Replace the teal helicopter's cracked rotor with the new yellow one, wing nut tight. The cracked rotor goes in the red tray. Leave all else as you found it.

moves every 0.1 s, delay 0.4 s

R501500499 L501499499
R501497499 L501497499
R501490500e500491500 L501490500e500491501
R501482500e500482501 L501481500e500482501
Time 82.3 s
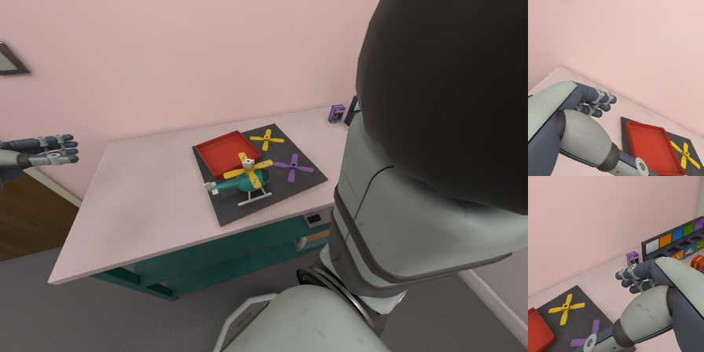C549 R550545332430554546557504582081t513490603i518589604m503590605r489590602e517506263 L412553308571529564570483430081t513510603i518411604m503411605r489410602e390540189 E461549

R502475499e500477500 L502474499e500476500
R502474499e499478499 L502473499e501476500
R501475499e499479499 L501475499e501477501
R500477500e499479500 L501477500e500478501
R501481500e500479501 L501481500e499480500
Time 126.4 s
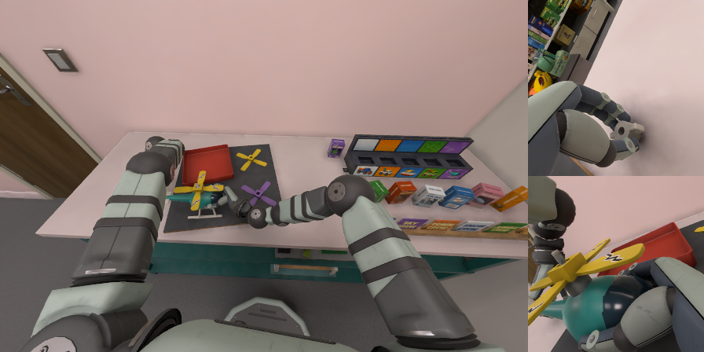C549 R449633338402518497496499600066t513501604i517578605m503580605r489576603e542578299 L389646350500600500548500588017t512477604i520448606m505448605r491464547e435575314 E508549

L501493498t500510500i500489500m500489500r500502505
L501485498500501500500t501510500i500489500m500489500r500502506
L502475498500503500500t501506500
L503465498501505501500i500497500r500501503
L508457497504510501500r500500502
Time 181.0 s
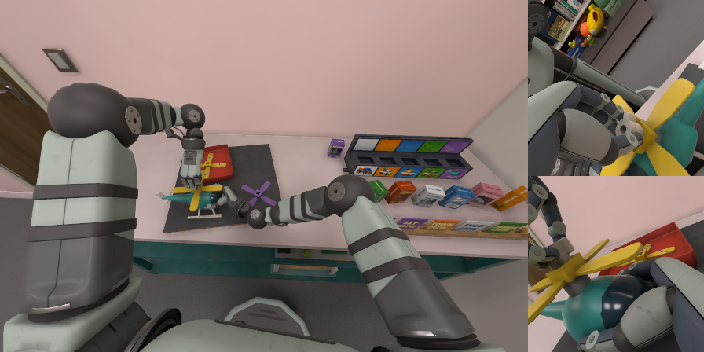C549 R449632338402518497497499600066t513500604i518577605m503580605r489576602e541578300 L442613336500600500507500600011t519475604i519449605m504454604r491464547e441536302 E508549

L500499498
Rr502496500 Lt486471487
hold
L500499498500507501500e511501500
L500500498500514501500
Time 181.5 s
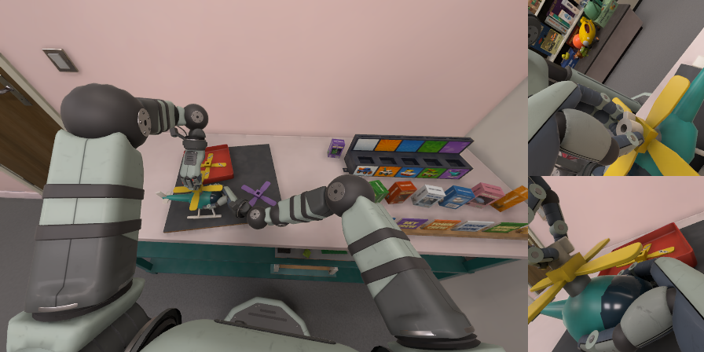C549 R449632338402518497497499600066t513500604i518577605m503580605r489576602e541578299 L442612336501600500514500599012t520476604i519449605m504454603r491464547e445536303 E508549

L500500498500512501500
hold
L499499498501502500500i499516493m501503498
L499500498501501500500
Rt499531497 Lt488472487i499518493
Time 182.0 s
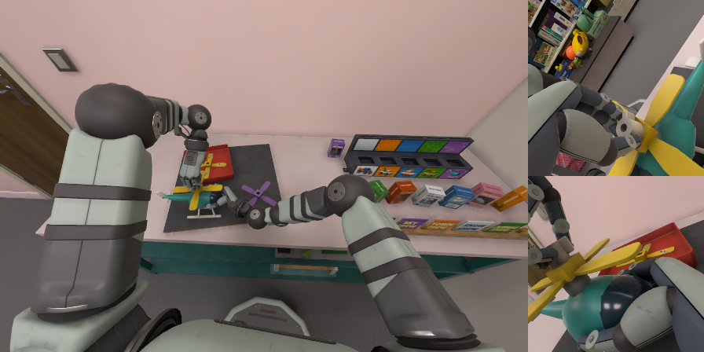C549 R449632338402518497497499600066t514500604i518577605m504580605r490576602e541578300 L442612336500600500526500597011t516476604i518448605m504455603r491464547e449536302 E508549

Rt499525499i499487500m500492500r500497500 L500500498500499501500t491476490i499514494m500502499
Rt500510500i499495500m500497500r500499500 L500499499500493501500t495491498i499506499m500501500
Rt501500500i500501500m500501500r500501500 L499499499500485500500t499500500i499500500m499500500
Rt500499500 L499499498501479500500t500501500i500499500m500499500
Rm500501500 L499499498501478501500
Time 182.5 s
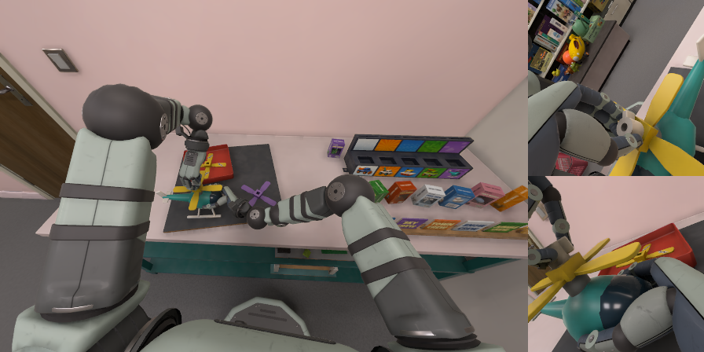C549 R449632338402518498498499600066t514500604i518577605m504580605r490576602e541578300 L442612336501600500527500596012t518476604i519448605m505455603r491464547e451536303 E508549

Rt499500500i500501500r500501500 L501499498500480501500t501500500i500498500m500499500
Rt500498500i500503500m500503500r500503500 L501499499500482500500t501501500i499497500m500497500
Rt500494500i500507500m500506500r500508500 L501498499500486500500t500504499i500493500m500490500r500501502
Rt500492499m500507500r500511500 L501498498501489500500t498507499i501491500m500486501r500501504
Rt499494499i500507499r500508500 L502496498501489500500t497509500i501489500m500485502r500500505
